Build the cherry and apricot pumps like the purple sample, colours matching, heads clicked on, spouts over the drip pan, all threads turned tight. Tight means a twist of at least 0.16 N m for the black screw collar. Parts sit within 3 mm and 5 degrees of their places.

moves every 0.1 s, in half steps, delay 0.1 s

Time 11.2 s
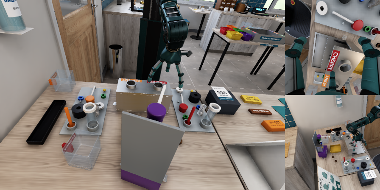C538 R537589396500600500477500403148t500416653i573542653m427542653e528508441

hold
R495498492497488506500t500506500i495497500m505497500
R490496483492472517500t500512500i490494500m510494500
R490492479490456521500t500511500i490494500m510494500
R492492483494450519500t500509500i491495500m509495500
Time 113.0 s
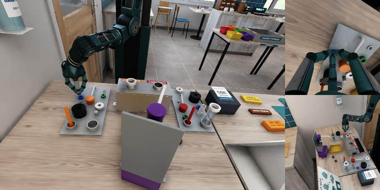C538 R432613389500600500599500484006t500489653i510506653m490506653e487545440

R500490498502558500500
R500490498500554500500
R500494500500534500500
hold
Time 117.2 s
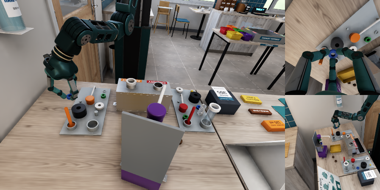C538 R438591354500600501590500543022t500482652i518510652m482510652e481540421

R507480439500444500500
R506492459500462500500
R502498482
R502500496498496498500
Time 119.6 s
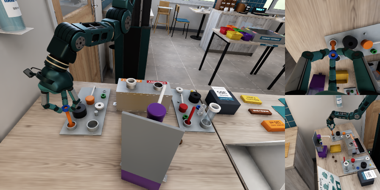C538 R439594340498600500565501576024t500482652i518511652m481511652e478536414

R500502500t500497500i502501500m498501500
Rt500496500i503502500m497502500
R500494500
R500492500t500497500i501501500m499500500
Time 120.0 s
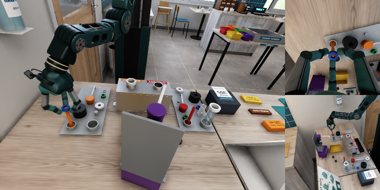C538 R439595340499600501565500576030t500478652i520512652m479512652e478536414

Rt500498500
Rt500498500
hold
hold
R500498500t500504500i497498500m504498500
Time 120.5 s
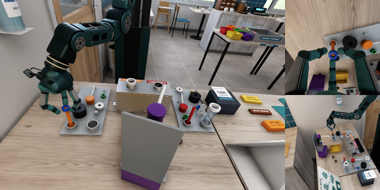C538 R439594340499600501565500576034t500475652i522512652m478513652e478536414

hold
Rt500504500i496498500m504498500
Rt500504500i496498500m504498500
Rt500504500i501500500m501500500
Rt500502500
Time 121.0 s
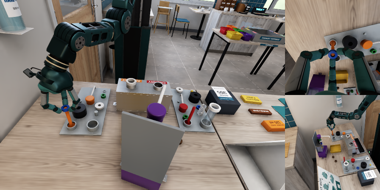C538 R439594340499600501565500576026t500479652i519511652m481511653e478536414

Rt500507496i489493494m512493494
Rt500515492i477487487m523487487
Rt500521488i470483480m529483480
Ri471484481
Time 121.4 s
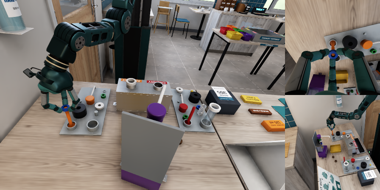C538 R439594340499600501565500576022t500482651i518510652m483510652e478536414

R500506500
R502516502t500518490
R502530504
R503546506m529485481
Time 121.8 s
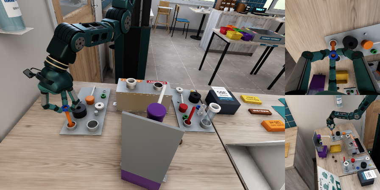C538 R439595340498600500565501576021t500484650i517510651m483510652e478536413

R503558506
R502564504i472485482m528485481
R502566504i472485482m529485481
R503566506i472485482m529485481
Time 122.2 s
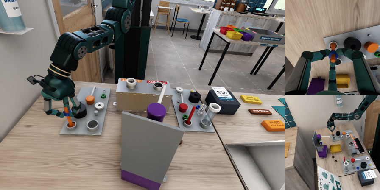C538 R439602340498600500565501576020t500484650i517510651m483510652e478535413

R503560506i472485482m529485481
R503554506i472485482m529485481
R503542506i472486482m529485481
Ri472486482m529486481
